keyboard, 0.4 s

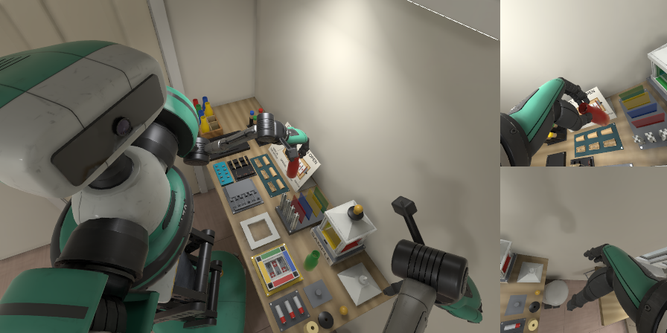R 326 509 105, 0 100 0, 100 0 -3, 96, tips 15 -12 123, 21 106 124, 4 106 125, -13 107 122, -28 104 102. L 163 642 560, 11 99 6, -85 12 -52, 18, tips 15 -30 124, 23 -62 125, 6 -63 125, -10 -41 56, -22 -42 51. Base. Camera 894, 1 78 62, 100 -1 0

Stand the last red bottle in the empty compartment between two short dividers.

L> a35 f6 w90 q4 x15 ring 0 -2 -1
